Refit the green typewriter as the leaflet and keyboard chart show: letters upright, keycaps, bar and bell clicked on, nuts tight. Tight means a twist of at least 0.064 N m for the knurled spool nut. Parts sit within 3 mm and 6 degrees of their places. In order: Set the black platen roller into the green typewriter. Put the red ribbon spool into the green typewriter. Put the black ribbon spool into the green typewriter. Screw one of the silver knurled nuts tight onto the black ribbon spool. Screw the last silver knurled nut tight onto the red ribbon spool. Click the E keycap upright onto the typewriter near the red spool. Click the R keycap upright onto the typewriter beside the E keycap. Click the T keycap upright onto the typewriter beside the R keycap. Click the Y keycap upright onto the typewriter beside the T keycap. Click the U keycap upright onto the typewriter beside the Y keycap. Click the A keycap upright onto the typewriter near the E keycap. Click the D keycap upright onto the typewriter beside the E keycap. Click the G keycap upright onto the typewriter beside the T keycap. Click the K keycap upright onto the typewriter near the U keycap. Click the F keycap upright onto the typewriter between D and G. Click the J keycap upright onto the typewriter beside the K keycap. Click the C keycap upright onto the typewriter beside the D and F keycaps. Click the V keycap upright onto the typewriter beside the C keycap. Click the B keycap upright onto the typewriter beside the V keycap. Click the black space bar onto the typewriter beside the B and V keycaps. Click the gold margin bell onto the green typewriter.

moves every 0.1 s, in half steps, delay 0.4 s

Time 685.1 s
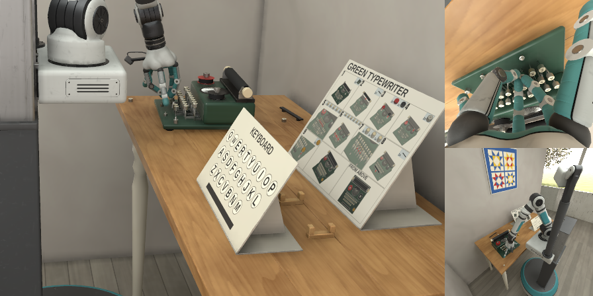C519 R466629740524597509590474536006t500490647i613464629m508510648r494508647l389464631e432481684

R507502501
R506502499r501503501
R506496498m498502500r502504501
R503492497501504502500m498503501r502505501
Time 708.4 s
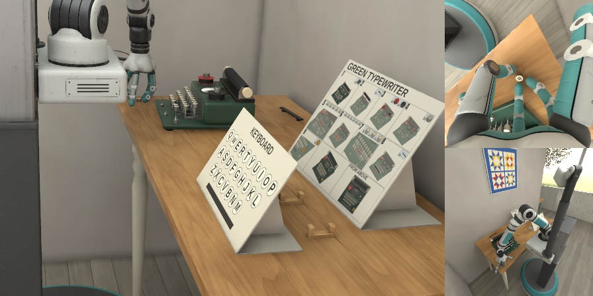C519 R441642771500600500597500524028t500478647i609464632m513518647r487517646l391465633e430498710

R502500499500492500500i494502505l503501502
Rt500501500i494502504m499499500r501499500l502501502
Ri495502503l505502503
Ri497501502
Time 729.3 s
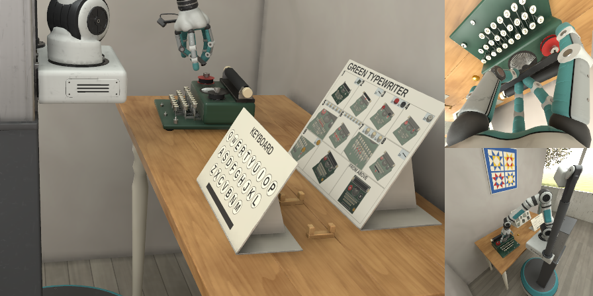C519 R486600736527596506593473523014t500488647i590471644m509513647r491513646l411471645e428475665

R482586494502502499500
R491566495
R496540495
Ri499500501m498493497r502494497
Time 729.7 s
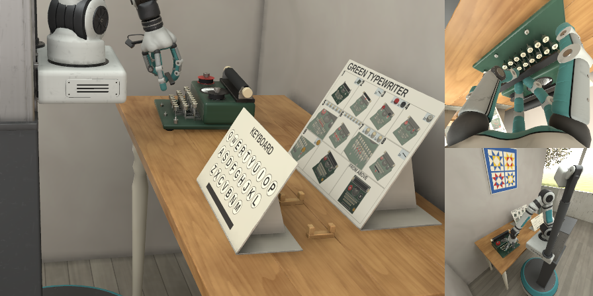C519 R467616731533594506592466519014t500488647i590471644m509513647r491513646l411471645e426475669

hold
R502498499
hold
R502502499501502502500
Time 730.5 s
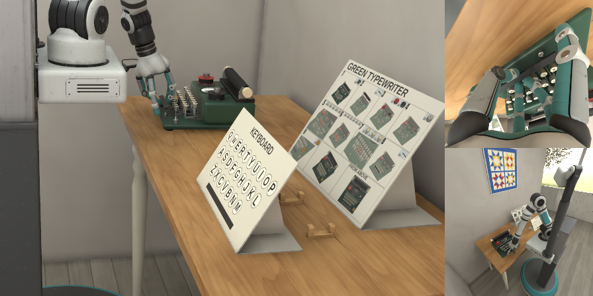C519 R464631730534594507592466518014t500487647i590471645m509513647r491513646l411471645e430481683

R500504500
R499506498
hold
R499504498
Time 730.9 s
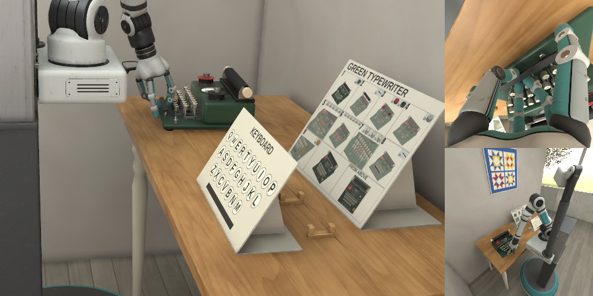C519 R464633730534594507593466516014t500487647i590471645m509513647r491513646l411471645e430482685

hold
hold
Rm499492496r502493497
R501502497
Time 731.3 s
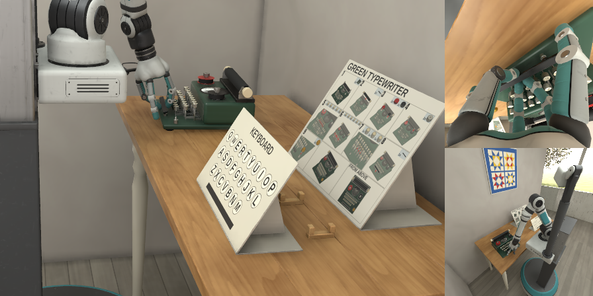C519 R464634730534594507593466516014t500488646i590471645m509513647r490513646l411471645e431482686

hold
hold
R502502499
hold
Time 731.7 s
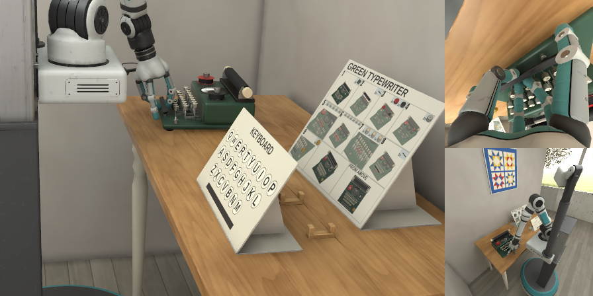C519 R464634730534594507593466516013t500488646i590471645m509513646r490513646l411471645e431482686

R501500502
R498500501
hold
R497502499m500492497
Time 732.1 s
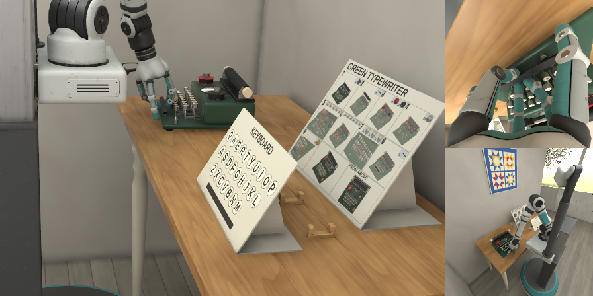C519 R464634730534594507593466516013t500488646i590471645m509513646r490513646l411471645e431482686

R498502496
hold
R501500497
hold
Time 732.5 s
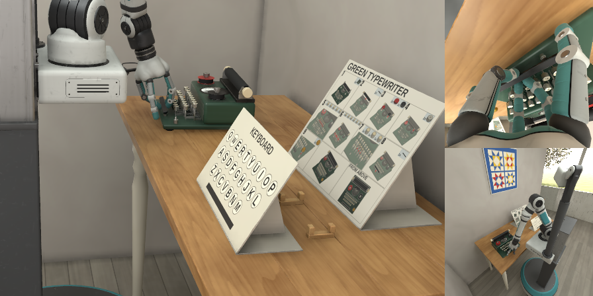C519 R464634730534594507593466516014t500488646i590471645m509513646r490513647l411471645e430482686

R500500500
hold
hold
R500500500500502500500t500506497m499495498r501495498
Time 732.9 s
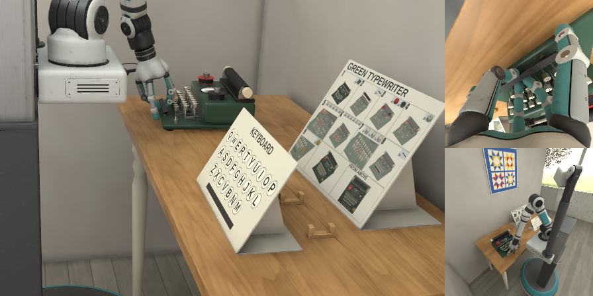C519 R464634730534594507593466516014t500487647i590471645m510512646r491513646l411471645e431482687

Rt500502499m500498499r500498499
Rt500499500m500501500r500501500
Rm501501500
R501500497500498500500t500499500r499501500
R501500497500496500500m502501500
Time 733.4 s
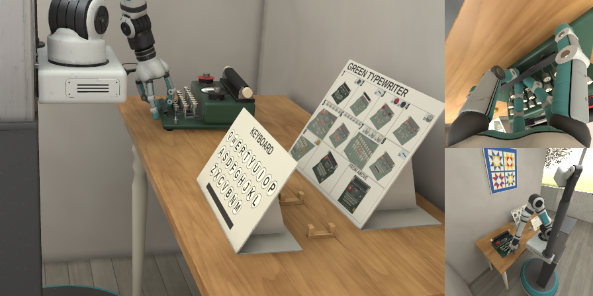C519 R464635730534594506593466515014t500487647i590471645m510513646r490513647l411471645e431482687

Rt500497500m503502500r498502500
R499498498t500496500m503503500r497503500
Rt500497500m504503500
Rr497503500
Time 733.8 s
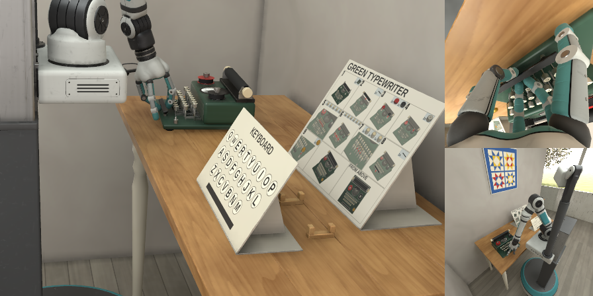C519 R464635730534594506593466516017t500486647i590471645m510514646r490515647l411471645e431482687

Rm504502501r497502500
R499498498m504502501r497502500
R499496498
R499492498m503502501
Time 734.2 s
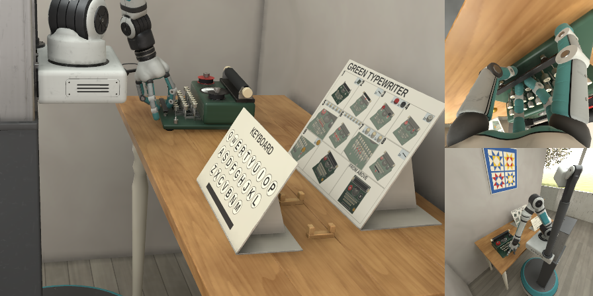C519 R464635730534594507592466517022t500482647i590471645m511516646r489517646l411471645e431482687

R499490498m502502501r500500501
R498484496t500499500i504499498m499500501r502498501l496499498
R497474497t500498499i513496492m497499500l488496493
R495474498t500498500i516495489m497498500r502498500l487496492
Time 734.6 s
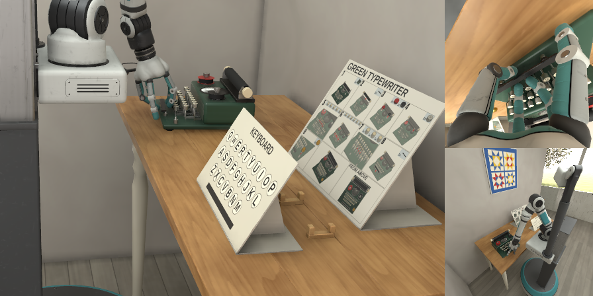C519 R464634730534594507592466517026t500482647i590471645m514517646r486518646l411471645e430482686

Ri516495488l487496492
Rm499499500l489497493
Ri506498496l491497493
Ri503499498l494498494
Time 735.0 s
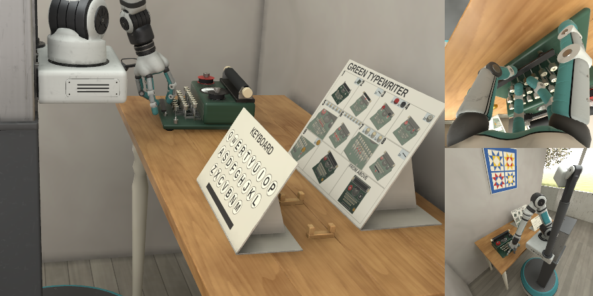C519 R463630730534594507592466517026t500481646i597469641m514518647r487517647l404469641e429480683

R501498491498500505500t500504500i503499497m498497500r502497500l496498496
R502496484497498514500t500506500m497496500r503496500l497499497
R503498481498498516500m497496500r503496500
R503500481t500506500m496496500r504495500
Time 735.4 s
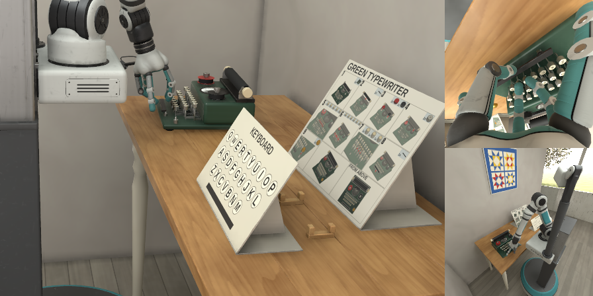C519 R463629730534594507592466517025t500480647i610464631m512516647r488516647l391465632e429480681

R503502486t500505500m496496500r504495500
R501500491t500501499m499499499r501499499
Rt500505497i500500501m497496497r503496497l502501502
Rt500501500m498498500r501498500l499500500
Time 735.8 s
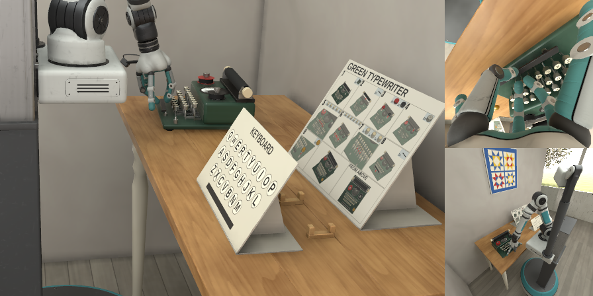C519 R463629727525597505595474518015t500485647i612464629m510513647r491513647l388463629e430479679

R501500497i500500501m498497500r501498500
Rm499499500
Rm499499500
R495500509i501500499
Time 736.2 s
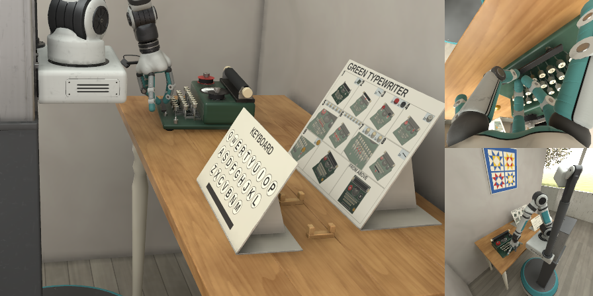C519 R463629726525597505595474518006t500490645i613463629m507509646r493509646l388464630e430479678

R487506530
R486510532
R494510518i502499498
R501506502
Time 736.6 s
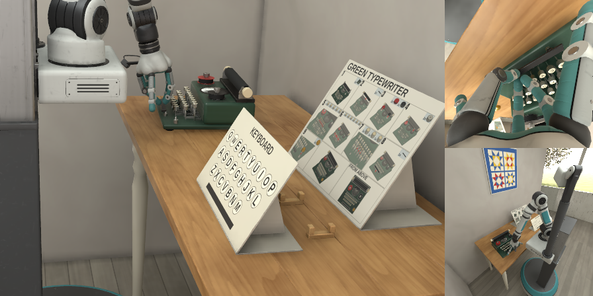C519 R463630726525597505595474518005t500490647i612464630m507508647r493508647l387463629e430479678

R504504498
R504506498r502501501
hold
R504506498m498501500r502503502
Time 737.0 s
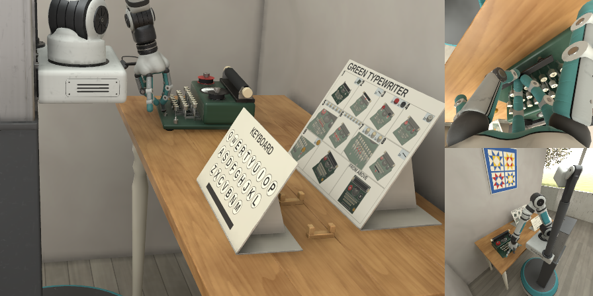C519 R462631731526597505595474518005t500490647i612464630m507508647r493507646l387463629e430480683

Rm498501500
Rr501504502
R502510499r501505502
R502514499m499501500r501506503
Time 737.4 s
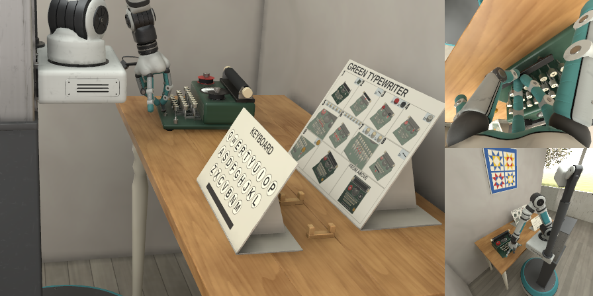C519 R462632731526597505595474518003t500490647i613463629m507507647r494506646l387463629e431481683

R502516499
R502518499m499502500r502508503
Rm498502501
R504514498m498503501r502509504
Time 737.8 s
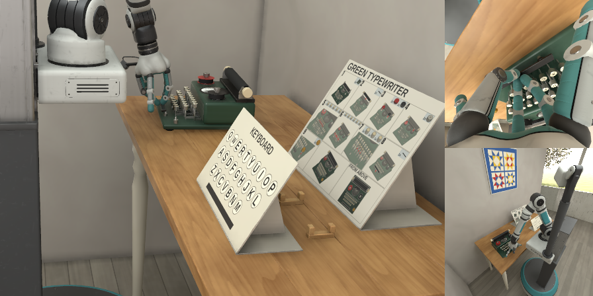C519 R462632731526596505595474518003t500490647i613463629m507507646r494505645l387463629e431481683

R504502498r503510504
R505494487r503510504
R510488467r503510504
R510486461m498499499r501504502
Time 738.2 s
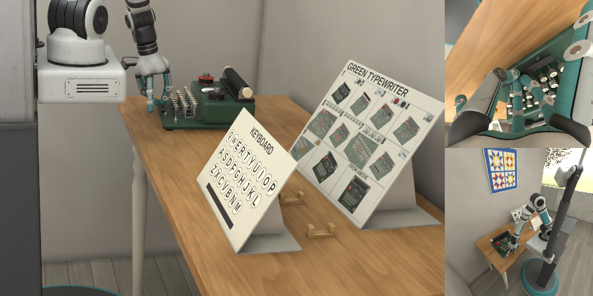C519 R462632731526596505595473518003t500490647i613463629m507507646r493505645l387463629e431481684

R503490477m498498499r500496499
R499496494r500495498
Rr500495498
hold
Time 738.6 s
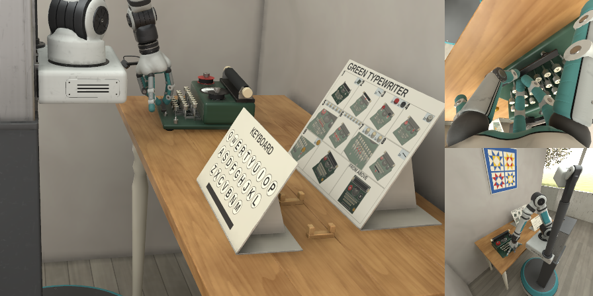C519 R463630727525597505595474518009t500490647i613463629m507510648r495514649l387463629e431480681

R496498517r501497498
R491498550
R482502571
R479508572
